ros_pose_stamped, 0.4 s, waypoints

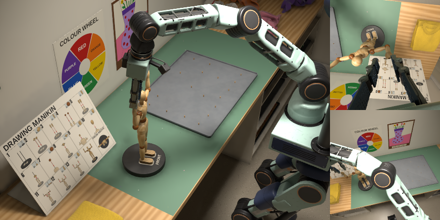R 489 431 402, 15 0 -99, -34 94 -5, 34. Base. Camera -173 1364 1339, 38 -65 -65, -86 -51 0
pose: {position: {x: 0.4885, y: 0.4311, z: 0.4017}, orientation: {x: -0.174, y: 0.982, z: -0.014, w: 0.074}}
gripper: {position: 0.0337}
base: {forward: 0.0000, left: 0.0000, turn_left: 0.000}

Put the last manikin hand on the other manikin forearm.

pose: {position: {x: 0.5024, y: 0.3596, z: 0.4325}, orientation: {x: -0.177, y: 0.983, z: 0.004, w: 0.058}}
gripper: {position: 0.0514}
